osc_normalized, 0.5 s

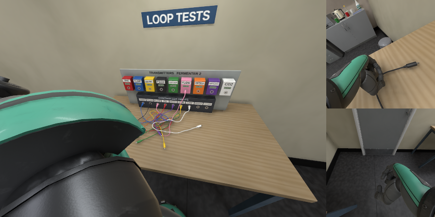R 420 -418 177, 38 26 -89, 26 -95 -17, 10, tips 18 29 106, 18 65 108, 7 43 74, -10 40 66, -22 39 59. L 32 760 1, 21 16 -96, 61 -79 1, 0, tips 17 -38 106, 19 -51 108, 7 -44 67, -10 -42 60, -22 -40 54. Base. Head 51 37. Camera 87 68 558, 45 63 -64, 78 -62 -6

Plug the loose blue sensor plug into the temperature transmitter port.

[0.000, 0.000, 0.000, 0.000, 0.000, 0.000, 0.79, 0.000, 0.000, 0.000, 0.000, 0.000, 0.000, 0.000, 0.000, 0.000, 0.000, 0.000, 0.000, 0.000, 0.000, 0.000, -0.010, 0.000, -0.020, 0.005, 0.005, -0.001, 0.67, -0.001, 0.094, 0.013, -0.019, -0.139, 0.011, -0.004, 0.007, 0.033, 0.002, 0.004, 0.023, -0.003, 0.000, 0.015, 0.000, 0.000, 0.000, 0.000, 0.000]
